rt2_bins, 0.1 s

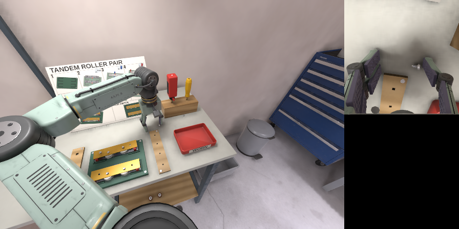R 681 -71 21, 0 0 -100, 17 -99 0, 70. Base. Head -18 43. Camera 235 -26 486, 70 -23 -68, -31 -95 0

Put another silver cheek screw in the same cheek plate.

0 128 125 132 128 128 128 192 128 128 128 128 128
